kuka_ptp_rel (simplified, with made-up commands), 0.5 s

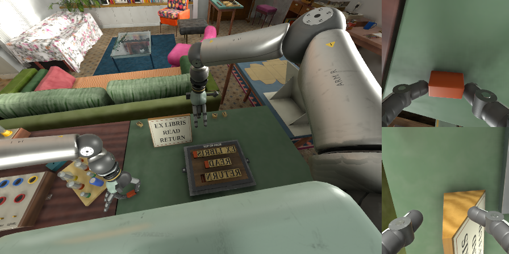R joints 108 18 -120 85 -67 19 -23, 588 -115 168, 0 -1 -100, -100 0 0, 47, tips 0 -33 145, 23 103 129, 0 32 147, -23 103 129. L joints 88 58 -125 129 -63 -5 -92, 262 253 25, -30 -9 -95, 36 -93 -3, 35, tips 0 28 145, 23 -100 131, 0 -25 146, -23 -100 131. Torso joints 787. Base. Head -9 54. Camera 128 -10 684, 57 -9 -81, -15 -99 0

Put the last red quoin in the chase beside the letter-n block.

R: GRIP(47.8)
L: PTP_REL {A1 0.97, A2 0.48, A3 0.44, A4 1.07, A5 -0.94, A6 0.65, A7 0.76}
L: GRIP(18.3)
L: SET_thumb({thumb_x 0.0, thumb_y -3.0, thumb_z -0.8})
L: SET_index({index_x 0.0, index_y 5.9, index_z 3.8})
L: SET_middle({middle_x 0.0, middle_y 5.3, middle_z -0.8})
L: SET_ring({ring_x 0.0, ring_y 6.5, ring_z 6.0})
